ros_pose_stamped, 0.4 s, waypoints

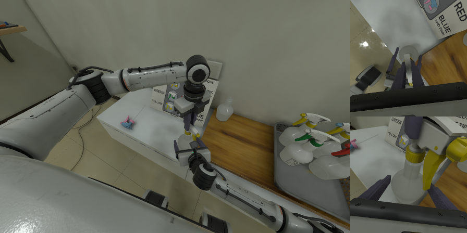R 465 70 443, 73 38 -56, 47 -88 0, 110. L 459 68 586, 0 0 -100, 81 -59 0, 15. Base. Camera 145 25 998, 63 21 -74, 32 -95 0
right_pose: {position: {x: 0.4650, y: 0.0702, z: 0.4432}, orientation: {x: -0.858, y: -0.212, z: -0.454, w: 0.112}}
right_gripper: {position: 0.1098}
left_pose: {position: {x: 0.4593, y: 0.0676, z: 0.5861}, orientation: {x: 0.892, y: 0.452, z: 0.001, w: 0.001}}
left_gripper: {position: 0.0149}
base: {forward: 0.0000, left: 0.0000, turn_left: 0.000}

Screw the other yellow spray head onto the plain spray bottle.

right_pose: {position: {x: 0.4649, y: 0.0700, z: 0.4430}, orientation: {x: -0.858, y: -0.212, z: -0.454, w: 0.112}}
left_pose: {position: {x: 0.4593, y: 0.0678, z: 0.5845}, orientation: {x: 0.813, y: 0.583, z: 0.001, w: 0.003}}
left_gripper: {position: 0.0000}
